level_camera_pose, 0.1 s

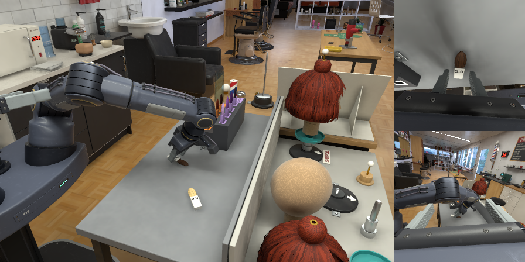R -327 201 524, 62 7 78, 77 -24 -59, 110. L -77 534 820, -41 85 34, -65 0 -76, 42. Base. Camera 559, -1 48 88, 100 2 0
R418550381562507578577476441110 L481633455459585534435500424042 B500500500

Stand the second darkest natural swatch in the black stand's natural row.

L481635455459585534436500424042
